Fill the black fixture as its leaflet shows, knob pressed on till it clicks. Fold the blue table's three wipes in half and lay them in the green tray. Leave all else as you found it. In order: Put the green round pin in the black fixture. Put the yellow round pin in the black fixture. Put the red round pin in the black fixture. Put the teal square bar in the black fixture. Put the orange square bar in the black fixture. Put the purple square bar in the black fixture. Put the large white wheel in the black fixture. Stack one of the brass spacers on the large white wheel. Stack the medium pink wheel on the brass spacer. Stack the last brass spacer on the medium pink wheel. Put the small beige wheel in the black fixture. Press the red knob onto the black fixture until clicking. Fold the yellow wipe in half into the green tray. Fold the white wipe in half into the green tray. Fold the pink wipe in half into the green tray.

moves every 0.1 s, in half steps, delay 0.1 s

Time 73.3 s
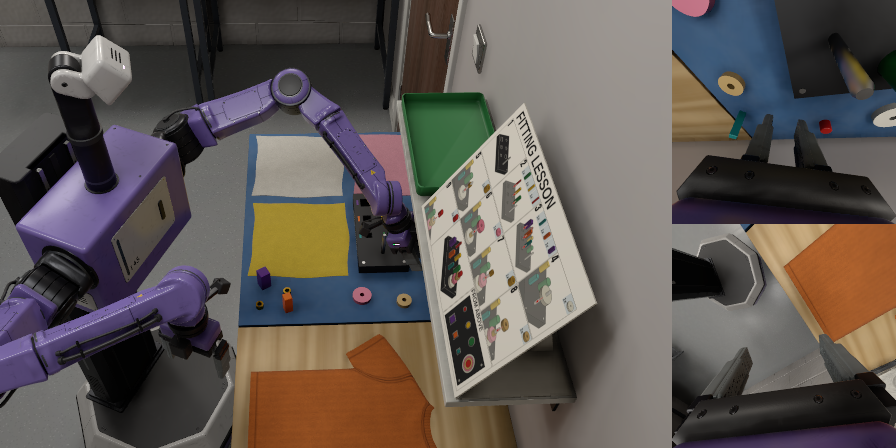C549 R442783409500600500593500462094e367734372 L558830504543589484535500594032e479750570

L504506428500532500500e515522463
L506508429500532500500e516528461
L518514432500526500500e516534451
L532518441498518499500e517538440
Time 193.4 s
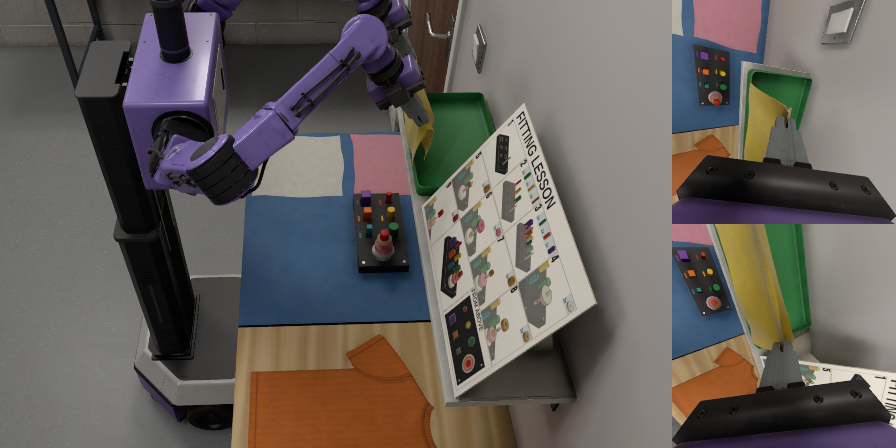C549 R548713502557582503582443504003e459690442 L546713551557582503582443505002e470679621

R588506506501500486500 L590506508501500486500e531528478
R588512506501500488500 L588514506501500488500e532532474
R586518506501500492500 L586518506e532538470
R586524506 L584524505500500494500e532542466
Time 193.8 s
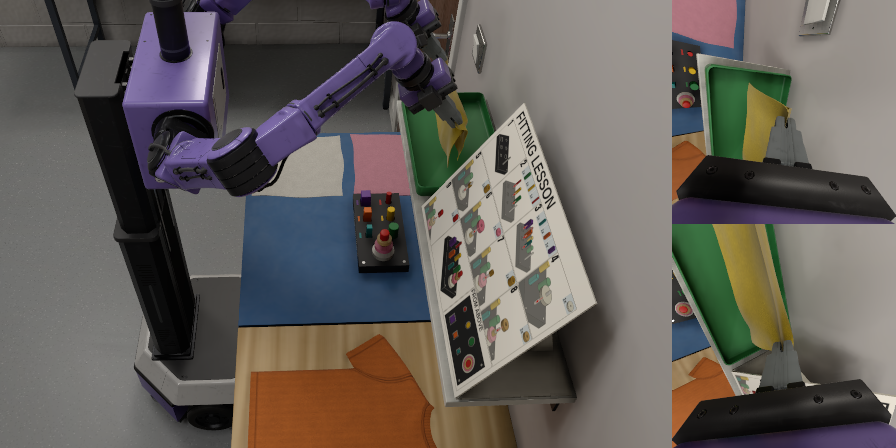C549 R565714502563578503577437504003e467691447 L562714552563577504577437504002e476685616

R582526505 L582526505e533544462
R570526505 L572528505
R556522504 L558522506
R538516502 L538516502
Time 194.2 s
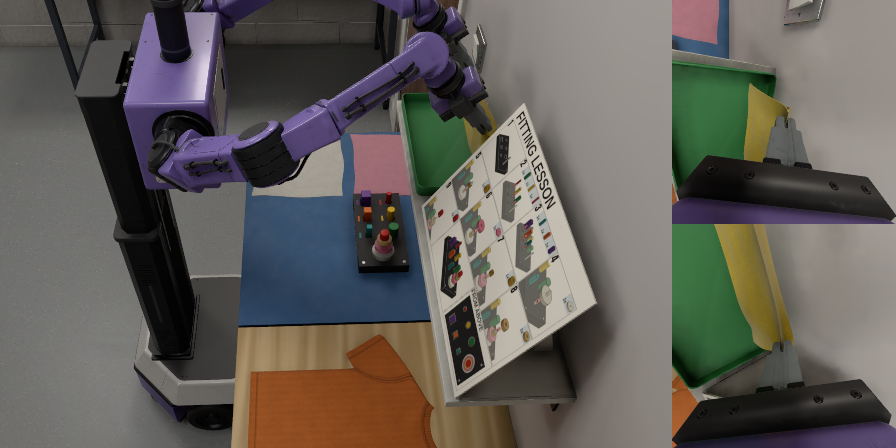C549 R579719503564577503577436504003e475693454 L577719553564577504577436504002e482693609

R522510501 L522510501
R510504501 L510504501
hold
hold
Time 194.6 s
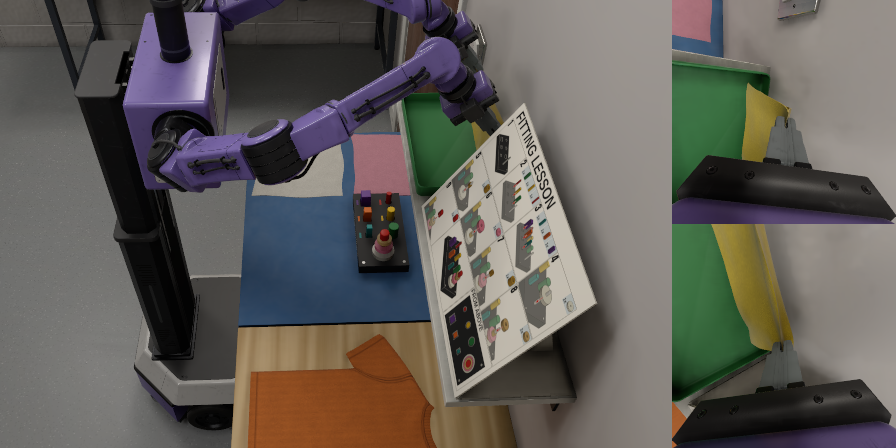C549 R583721503564577503577436504003e479694457 L581721553564576504576435504002e483696605

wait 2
L500500500
hold
R500498500498500498500
hold
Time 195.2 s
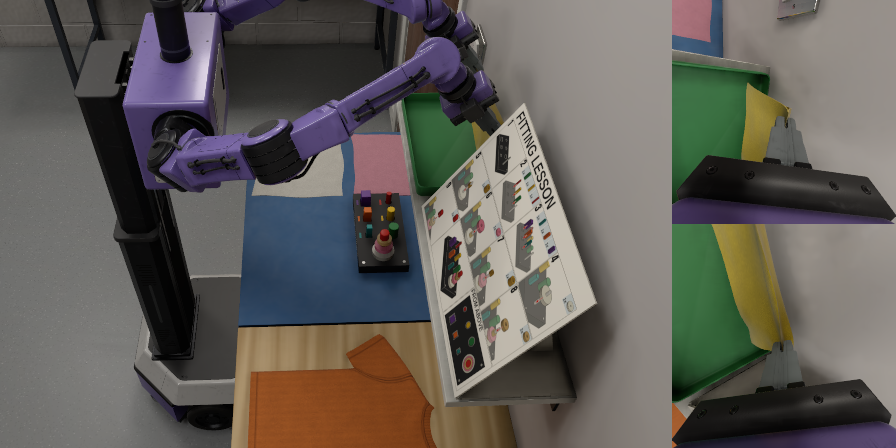C549 R583721503564577503577436504003e479694457 L581721553565576504576435504002e483696605

hold
hold
hold
R500502500 L502502500
R502504500 L504504500
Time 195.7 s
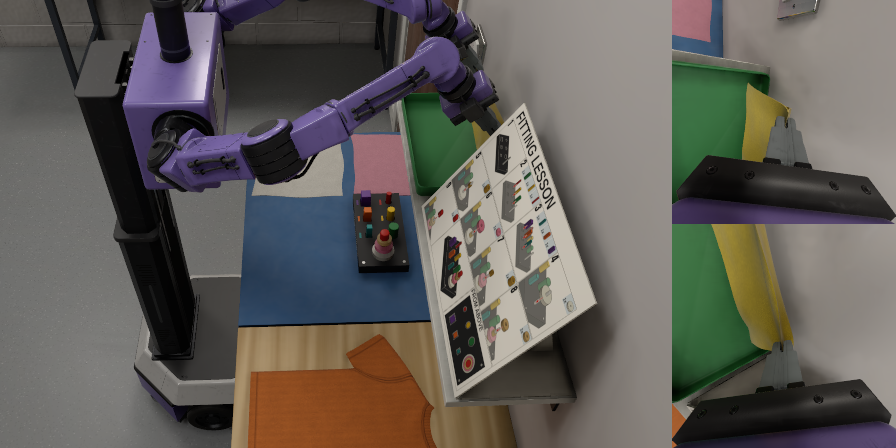C549 R584721503565576503576435504003e479694457 L581721553565576504576435504002e483696605

R508508501500500502500 L508508501500500502500
R512512499 L510512501
R512518499500500502500 L512518501500500504500
R506522498500500502500 L508522501500500504500
